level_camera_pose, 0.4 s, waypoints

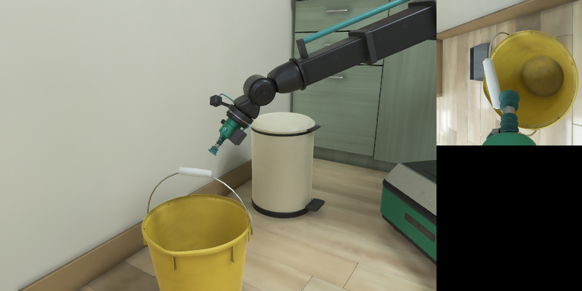R -27 301 844, -63 77 -9, 37 40 84, 40. Camera 729, -1 32 95, 100 4 0
R493575461437577491537540584040

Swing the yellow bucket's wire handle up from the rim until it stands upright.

R501562462437577489536541584040
